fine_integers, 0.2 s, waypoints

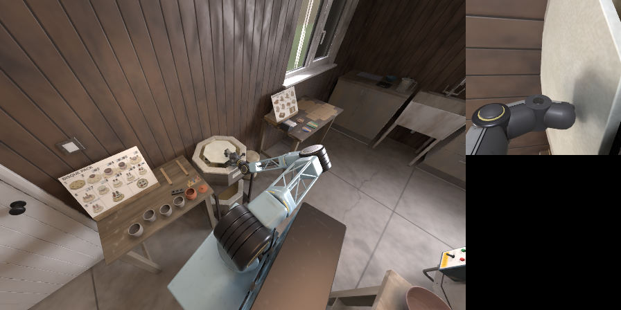R 595 -533 123, 96 -21 -18, -18 3 -98, 26, tips 0 18 142, 30 68 177, 0 67 177, -30 67 177. Base. Head -52 46. Camera -11 139 1031, 42 -55 -72, -79 -61 0
59538,-53277,12310,-12231,15077,-12654,2580,0,1818,14172,3034,6757,17696,0,6728,17681,-3034,6709,17685,0,0,0,-9126,8027

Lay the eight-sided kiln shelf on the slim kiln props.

59523,-53282,12263,-12238,15086,-12645,5146,0,218,15972,3034,7957,17496,0,7928,17481,-3034,8009,17485,3,0,2,-9120,8026
